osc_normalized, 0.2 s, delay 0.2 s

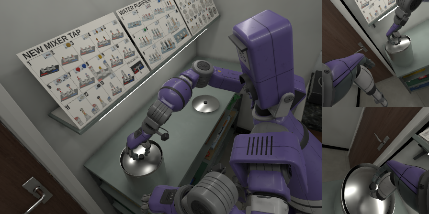R 515 225 200, 1 -2 -100, 81 58 0, 24, tips 14 27 124, 24 66 125, 7 66 125, -10 43 56. L 304 408 302, 0 0 -100, -100 0 0, 96, tips 15 12 123, 21 -106 124, 4 -106 125, -13 -107 122. Base. Camera 184 580 847, 38 -66 -65, -91 -41 -11

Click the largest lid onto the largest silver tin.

[-0.018, -0.133, 0.114, 0.000, 0.000, -0.026, 0.30, 0.006, -0.021, 0.000, 0.000, 0.027, 0.000, -0.007, 0.027, 0.000, 0.000, 0.002, 0.013, 0.000, 0.000, 0.000, 0.000, 0.000, 0.000, -1.00, 0.000, 0.000, 0.000, 0.000, 0.000, 0.000, 0.000, 0.000, 0.000, 0.000, 0.000, 0.000, 0.000, 0.000, 0.000]
